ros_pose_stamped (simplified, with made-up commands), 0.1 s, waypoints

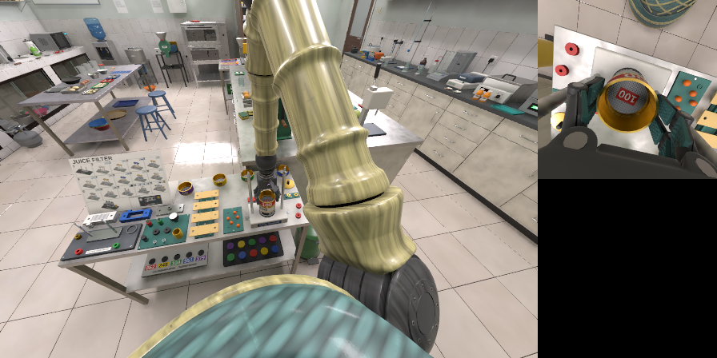R 537 -409 144, -1 0 -100, 50 87 -1, 79. Base. Head -41 44. Camera 113 -54 803, 55 -47 -69, -65 -76 0
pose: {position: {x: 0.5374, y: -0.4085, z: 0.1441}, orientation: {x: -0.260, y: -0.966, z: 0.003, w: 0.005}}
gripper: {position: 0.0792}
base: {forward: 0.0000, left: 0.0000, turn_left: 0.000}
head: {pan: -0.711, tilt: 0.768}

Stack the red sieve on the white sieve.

pose: {position: {x: 0.5376, y: -0.4086, z: 0.1411}, orientation: {x: -0.259, y: -0.966, z: 0.001, w: 0.005}}
gripper: {position: 0.0693}
head: {pan: -0.707, tilt: 0.768}
